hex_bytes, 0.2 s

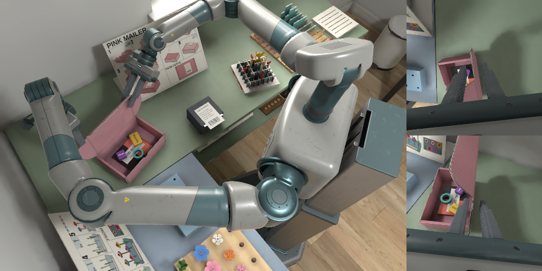R -265 999 681, -43 66 -61, -80 2 59, 25. L -403 941 488, 2 100 -1, -80 2 59, 34. Base. Camera 1185, 3 88 47, 100 -3 0

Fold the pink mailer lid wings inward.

7467FB77D80F4D2809CEF87181F843800800800BC7800800800
